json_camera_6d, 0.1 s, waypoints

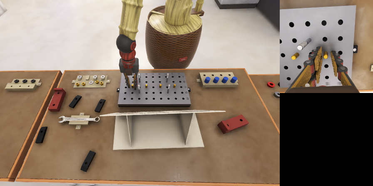R -45 -47 845, 5 59 81, -100 1 5, 23. Base. Camera 709, -4 -59 -81
{"arm": {"position": [-0.045, -0.047, 0.845], "rotation": [-0.026, 0.810, -0.586, -0.999, 0.006, 0.053], "gripper": 0.023}, "base": [0.000, 0.000, 0.000]}

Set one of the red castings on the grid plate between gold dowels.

{"arm": {"position": [-0.044, -0.073, 0.809], "rotation": [-0.018, 0.810, -0.586, -0.999, 0.009, 0.044], "gripper": 0.023}, "base": [0.000, 0.000, 0.000]}
